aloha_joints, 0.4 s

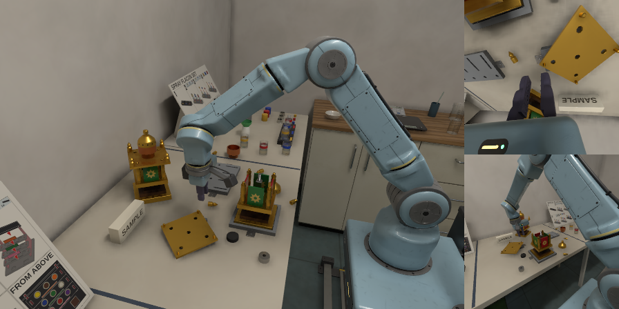R joints -5 36 9 94 -34 63 6, 591 72 103, -1 -15 -99, 2 99 -15, 18. Torso joints 507. Base. Camera 347 725 590, 22 -86 -46, -96 -26 3
[-0.081, 0.620, 0.156, 1.639, -0.587, 1.105, 0.103, 0.25, 0.507, 0.000, 0.000, 0.000]

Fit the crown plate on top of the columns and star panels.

[-0.106, 0.696, 0.135, 1.594, -0.605, 1.076, 0.137, 0.26, 0.508, 0.000, 0.000, 0.000]
